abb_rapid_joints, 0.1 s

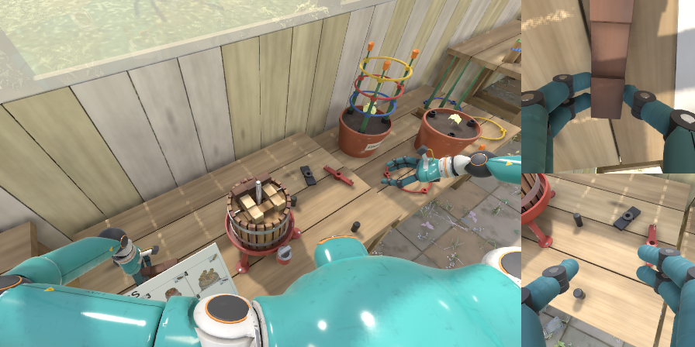R joints 76 104 -88 118 -37 20 -151, 453 -305 274, 50 58 -64, 76 -64 1, 57, tips 0 -38 145, 12 37 147, -12 36 146. L joints 56 98 -90 98 -83 44 -159, 315 545 71, 0 0 -100, -98 -19 0, 25, tips 0 20 145, 12 -22 146, -12 -22 146. Torso joints 477. Base. Camera -28 188 905, 65 -8 -75, -13 -99 -1
T_ROB_R: MoveAbsJ [75.9,104.3,-88.3,118.3,-37.4,20.0,-150.6], vmax, fine, tool0;
T_ROB_R: g_MoveTo 57.4;
T_ROB_R: Set_thumb [0.0,-38.0,145.0];
T_ROB_R: Set_index [11.5,36.5,146.6];
T_ROB_R: Set_middle [-11.5,36.4,146.4];
T_ROB_L: MoveAbsJ [56.2,98.2,-90.0,97.9,-82.6,43.7,-159.4], vmax, fine, tool0;
T_ROB_L: g_MoveTo 24.9;
T_ROB_L: Set_thumb [0.0,20.4,144.6];
T_ROB_L: Set_index [11.5,-21.6,146.5];
T_ROB_L: Set_middle [-11.5,-21.6,146.2];
Set_torso [477.0];
Set_base [0.0,0.0,0.0];

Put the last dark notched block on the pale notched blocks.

T_ROB_R: MoveAbsJ [75.8,104.4,-88.3,118.4,-37.3,20.0,-150.8], vmax, fine, tool0;
T_ROB_R: g_MoveTo 57.8;
T_ROB_R: Set_thumb [0.0,-37.8,145.1];
T_ROB_R: Set_index [11.5,36.2,146.6];
T_ROB_R: Set_middle [-11.5,36.8,146.4];
T_ROB_L: MoveAbsJ [56.9,99.9,-89.3,99.4,-82.1,45.0,-159.6], vmax, fine, tool0;
T_ROB_L: g_MoveTo 10.1;
T_ROB_L: Set_thumb [0.0,-4.4,133.4];
T_ROB_L: Set_index [11.5,-0.9,138.6];
T_ROB_L: Set_middle [-11.5,-1.1,138.6];
Set_base [0.0,-0.1,0.0];
